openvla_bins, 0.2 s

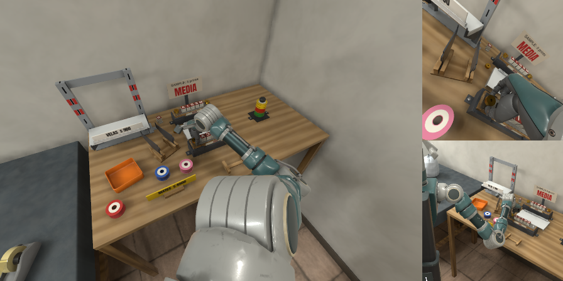R -72 -3 784, 0 69 72, -46 -64 61, 13, tips 14 28 124, 16 68 125, 7 44 63, -10 42 56, -22 42 51. Base. Head -72 47. Camera 1446, 0 -69 -73

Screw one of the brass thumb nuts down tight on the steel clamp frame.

128 128 129 129 71 68 34 128 128 128 128 128 128 128 128 128 128 128 128 128 128 128 128 128 128 128 128
